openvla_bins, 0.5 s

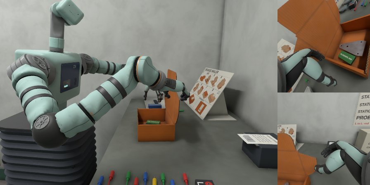R 133 14 676, 19 52 83, 97 2 -24, 35, tips 13 15 104, 17 63 105, 3 63 105. L 74 38 1030, -3 98 18, -89 -11 44, 72, tips 13 2 105, 18 -81 105, 4 -83 105. Base. Camera 368, 0 -98 -20

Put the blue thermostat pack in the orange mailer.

128 128 128 128 128 128 114 128 128 128 128 128 128 128 128 128 131 113 199 120 196 152 217 128 128 128 128 129 128 128 130 128 128 128 128
